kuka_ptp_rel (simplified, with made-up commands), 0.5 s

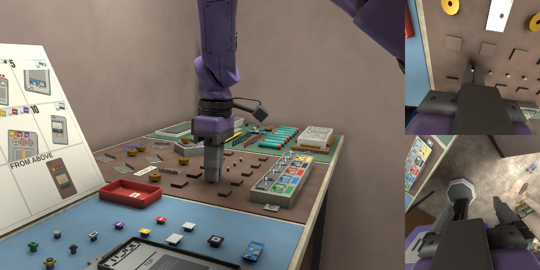R joints 151 68 69 122 1 -139 109, 338 -257 308, 0 0 -100, 0 -100 0, 94. L joints 131 21 25 100 -32 -55 86, 514 197 20, 0 0 -100, 56 -83 1, 6. Torso joints 687. Base. Camera -70 591 252, 83 -52 -21, -52 -85 3

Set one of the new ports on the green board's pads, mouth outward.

R: PTP_REL {A1 0.01, A2 0.02, A3 0.01, A4 0.06, A5 -0.01, A6 0.02, A7 0.02}
L: PTP_REL {A1 3.89, A2 1.38, A3 0.84, A4 1.46, A5 2.06, A6 -3.88, A7 0.91}
L: GRIP(6.3)
